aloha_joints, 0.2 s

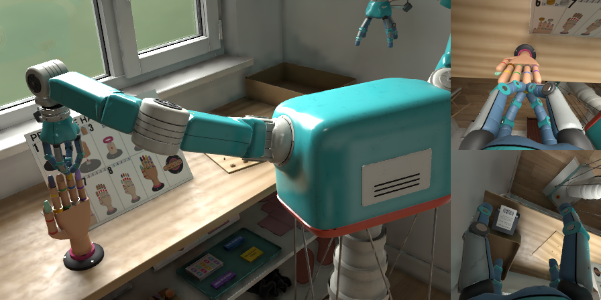R joints 130 78 -93 92 -57 105 131, 437 -324 328, 0 0 -100, 0 100 0, 126, tips 0 -73 123, 72 0 123, 0 72 123, -72 0 123. L joints 75 141 -73 85 -66 100 -55, 145 710 256, -2 2 -100, 94 -34 -2, 3, tips 0 8 122, 9 0 122, 0 -9 123, -9 0 123. Torso joints 298. Base. Camera -936 692 797, 84 -28 -46, -35 -93 -7
[1.306, 2.468, -1.281, 1.487, -1.151, 1.749, -0.951, 0.02, 0.000, 0.008, 0.122, 0.009, 0.000, 0.122, 0.000, -0.009, 0.123, -0.009, 0.000, 0.123, 2.264, 1.362, -1.626, 1.600, -0.998, 1.834, 2.293, 1.00, 0.000, -0.073, 0.123, 0.072, 0.000, 0.123, 0.000, 0.072, 0.123, -0.072, 0.000, 0.123, 0.298, 0.000, 0.000, 0.000]

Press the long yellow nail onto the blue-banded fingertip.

[1.307, 2.469, -1.286, 1.489, -1.151, 1.746, -0.953, 0.06, 0.000, 0.011, 0.121, 0.012, 0.000, 0.121, 0.000, -0.012, 0.122, -0.012, 0.000, 0.122, 2.264, 1.362, -1.626, 1.600, -0.998, 1.834, 2.293, 1.00, 0.000, -0.073, 0.123, 0.072, 0.000, 0.123, 0.000, 0.072, 0.123, -0.072, 0.000, 0.123, 0.298, 0.000, 0.000, 0.000]
